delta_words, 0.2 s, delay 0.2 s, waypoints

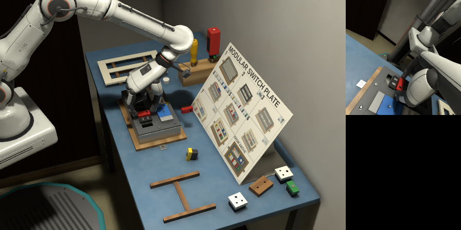R -110 1062 1193, -3 100 -1, -95 -4 -32, 26, tips 21 35 176, 21 100 178, 9 64 89, -15 61 79, -31 59 72. Base. Camera 1155, 0 67 74, 100 1 0

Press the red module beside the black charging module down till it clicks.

R right 24 up 17 away 10 tipaway 1 tipright 4 open 12t500491500i500508500m500499509r500497511l501497509
